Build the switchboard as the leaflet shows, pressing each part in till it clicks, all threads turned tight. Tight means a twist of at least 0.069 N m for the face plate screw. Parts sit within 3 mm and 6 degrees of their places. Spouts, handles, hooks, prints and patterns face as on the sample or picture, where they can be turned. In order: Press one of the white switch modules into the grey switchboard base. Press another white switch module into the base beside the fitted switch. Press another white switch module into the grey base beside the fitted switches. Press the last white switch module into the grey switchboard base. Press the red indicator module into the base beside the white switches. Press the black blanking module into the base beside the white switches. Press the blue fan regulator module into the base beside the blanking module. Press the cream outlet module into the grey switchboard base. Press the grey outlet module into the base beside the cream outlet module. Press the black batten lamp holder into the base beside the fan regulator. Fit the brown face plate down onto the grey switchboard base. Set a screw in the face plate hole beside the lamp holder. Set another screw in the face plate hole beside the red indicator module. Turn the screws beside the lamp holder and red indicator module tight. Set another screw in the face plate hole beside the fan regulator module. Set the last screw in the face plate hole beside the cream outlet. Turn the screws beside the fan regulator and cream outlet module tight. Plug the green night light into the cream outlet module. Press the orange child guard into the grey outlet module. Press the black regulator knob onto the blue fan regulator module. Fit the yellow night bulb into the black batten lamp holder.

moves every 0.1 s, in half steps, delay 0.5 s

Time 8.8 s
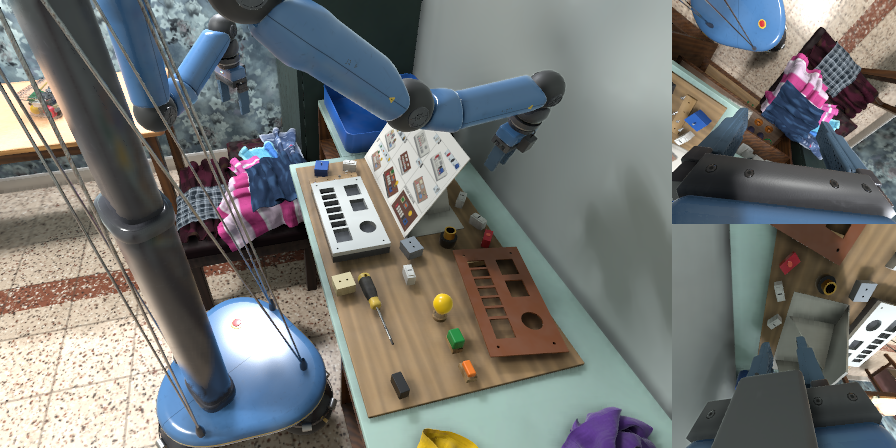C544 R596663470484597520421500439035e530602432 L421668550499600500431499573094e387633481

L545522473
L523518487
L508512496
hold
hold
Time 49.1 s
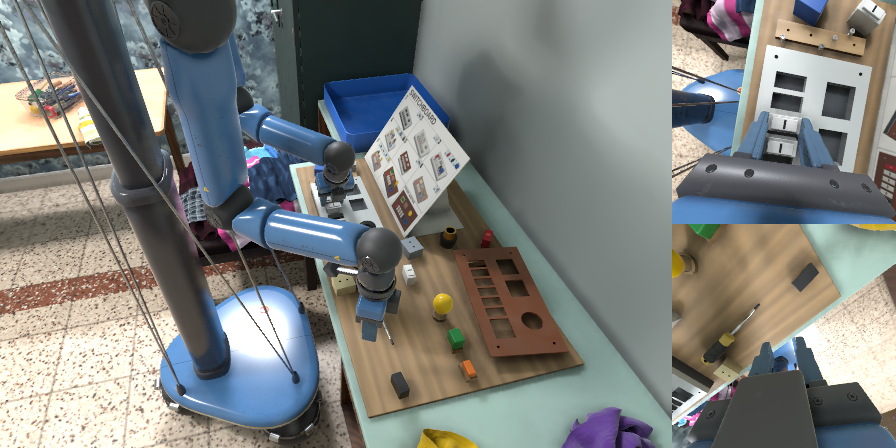C544 R514689366500600500472500404033e445640405 L493705483491592539597500523041e431639502

L502502501
L502496501
L503492499
L501492498
hold
hold
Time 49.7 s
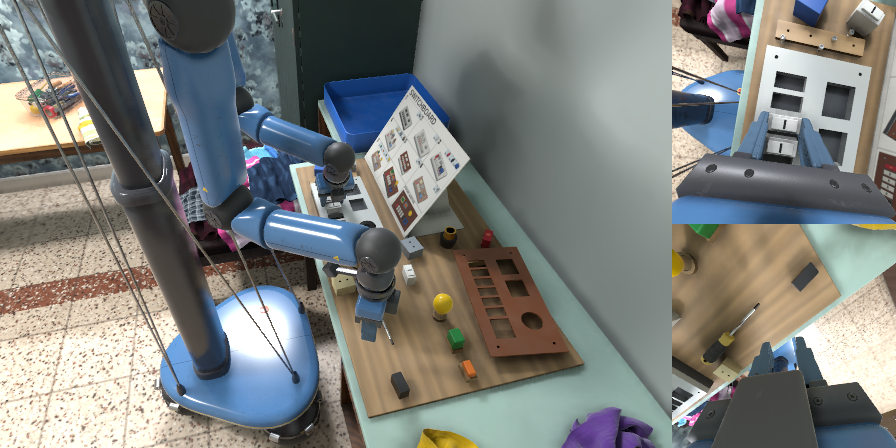C544 R513689366500600500472500404033e445640405 L493705483491592539597500523041e432639501

hold
L501484498
L501472498
hold
L497498501
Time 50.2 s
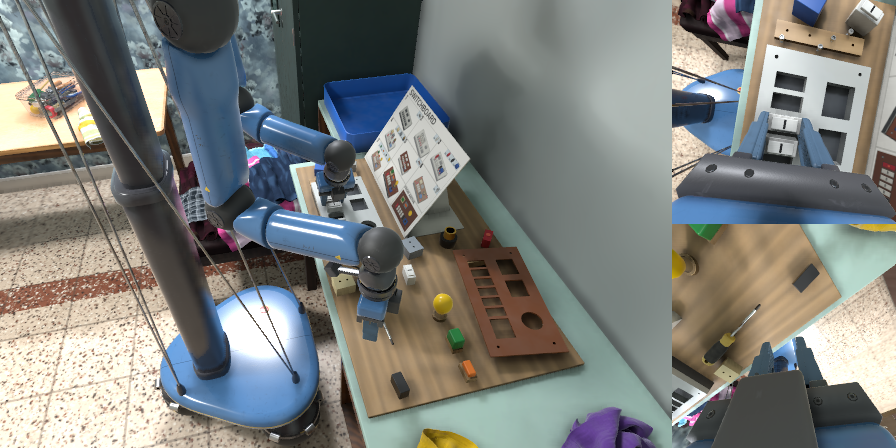C544 R514689366500600500472500404033e445640405 L493704483491592538597500523041e431640502

L497510501
L498514499
L500512500
L502510501500500500513
hold
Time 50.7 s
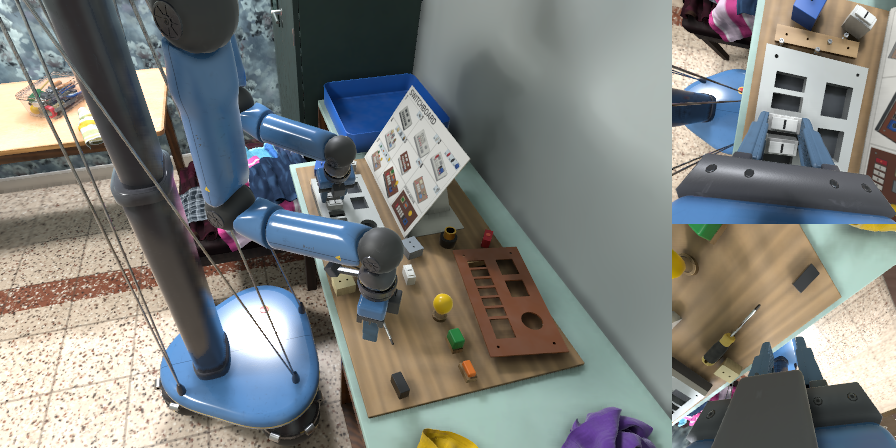C544 R514689366500600500472500404033e445640405 L493701482491592538597500523041e431640502

L502506501
hold
hold
hold
L497500501
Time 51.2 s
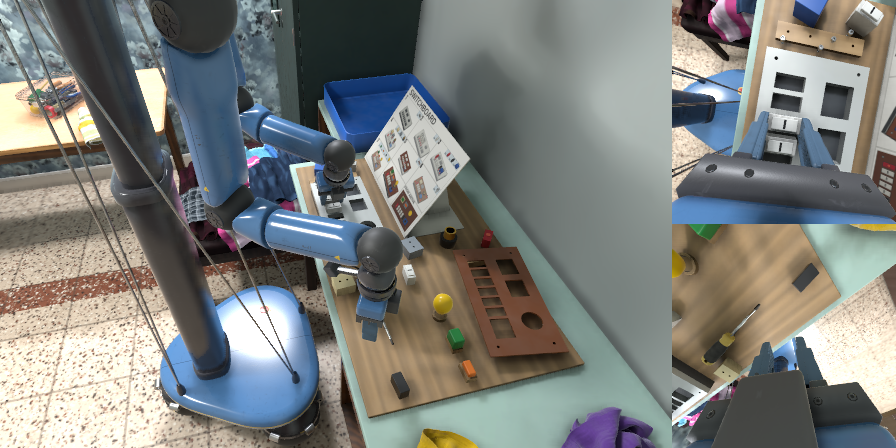C544 R514689366500600500472500404033e445640405 L493704482490592538597500523041e431639502

hold
hold
hold
hold
L501494496491500497500
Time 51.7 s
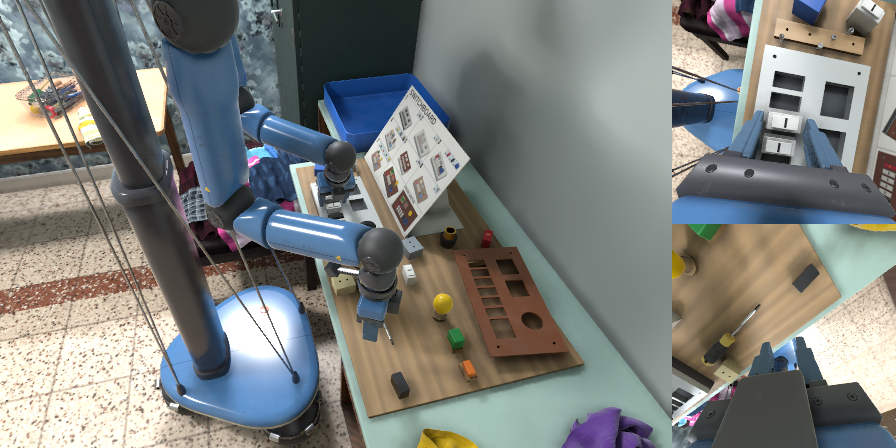C544 R514689366500600500472500404033e445640405 L493705483491592538597500523054e431640502

L500486494480500496500
L500482494475500494500
L502482494471500492500
L500488500468500494500
L499494504470500494500
